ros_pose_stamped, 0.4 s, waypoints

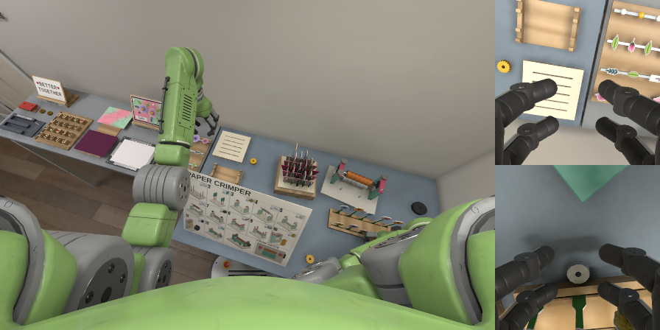R 182 -469 45, 0 0 -100, 38 92 0, 36, tips 18 -26 147, 18 26 147, -18 26 146, -18 -26 146. L 559 158 265, 0 0 -100, 15 99 0, 34, tips 19 25 147, 18 -25 147, -18 -24 146, -18 25 147. Base. Head 0 62. Camera 97 -1 852, 47 0 -88, 0 -100 0
right_pose: {position: {x: 0.1820, y: -0.4686, z: 0.0450}, orientation: {x: -0.196, y: -0.981, z: 0.000, w: 0.001}}
right_gripper: {position: 0.0362}
right_thumb: {thumb_x: 0.0181, thumb_y: -0.0263, thumb_z: 0.1467}
right_index: {index_x: 0.0184, index_y: 0.0259, index_z: 0.1466}
right_middle: {middle_x: -0.0184, middle_y: 0.0257, middle_z: 0.1465}
right_ring: {ring_x: -0.0184, ring_y: -0.0263, ring_z: 0.1463}
left_pose: {position: {x: 0.5587, y: 0.1578, z: 0.2653}, orientation: {x: -0.078, y: -0.997, z: 0.000, w: 0.000}}
left_gripper: {position: 0.0336}
left_thumb: {thumb_x: 0.0187, thumb_y: 0.0245, thumb_z: 0.1465}
left_index: {index_x: 0.0184, index_y: -0.0250, index_z: 0.1466}
left_middle: {middle_x: -0.0184, middle_y: -0.0243, middle_z: 0.1465}
left_ring: {ring_x: -0.0184, ring_y: 0.0249, ring_z: 0.1470}
base: {forward: 0.0000, left: 0.0000, turn_left: 0.000}
head: {pan: 0.000, tilt: 1.081}

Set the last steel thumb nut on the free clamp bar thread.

right_pose: {position: {x: 0.1821, y: -0.4686, z: 0.0150}, orientation: {x: -0.172, y: -0.985, z: -0.001, w: 0.000}}
right_gripper: {position: 0.0358}
right_index: {index_x: 0.0184, index_y: 0.0260, index_z: 0.1465}
right_middle: {middle_x: -0.0184, middle_y: 0.0257, middle_z: 0.1464}
left_pose: {position: {x: 0.5586, y: 0.1580, z: 0.2653}, orientation: {x: -0.078, y: -0.997, z: -0.001, w: 0.000}}
left_gripper: {position: 0.0331}
left_thumb: {thumb_x: 0.0188, thumb_y: 0.0247, thumb_z: 0.1462}
left_index: {index_x: 0.0184, index_y: -0.0249, index_z: 0.1466}
left_middle: {middle_x: -0.0184, middle_y: -0.0245, middle_z: 0.1463}
left_ring: {ring_x: -0.0184, ring_y: 0.0241, ring_z: 0.1469}
base: {forward: 0.0000, left: 0.0001, turn_left: 0.000}
